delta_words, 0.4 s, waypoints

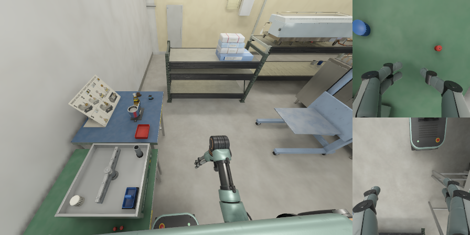R 192 707 278, 0 100 0, -100 0 -7, 126, tips 0 -75 146, 12 74 147, -12 74 147. L -606 832 -130, 2 100 -10, -97 0 -24, 36, tips 0 27 146, 12 -26 147, -12 -26 147. Base. Camera 1661, 0 74 68, 100 0 0

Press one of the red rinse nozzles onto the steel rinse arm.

R right 0 L left 57 down 9 near 59 tipaway 4 ccw 5 tipleft 2 open 1t500500500i500500500m500500500 B500500500
